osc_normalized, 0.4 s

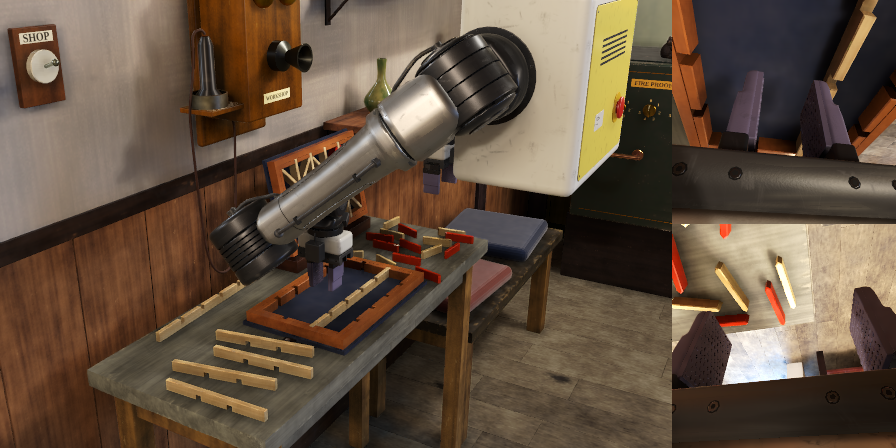R 370 -470 133, 0 0 -100, 0 -100 0, 94. L 394 18 61, 0 0 -100, -100 -2 0, 32. Camera -315 1119 668, 49 -80 -35, -85 -53 -1

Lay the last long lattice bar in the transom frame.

[0.000, 0.000, 0.000, 0.000, 0.000, 0.000, -1.00, 0.434, 0.318, 0.004, 0.001, 0.005, 0.020, 0.32]
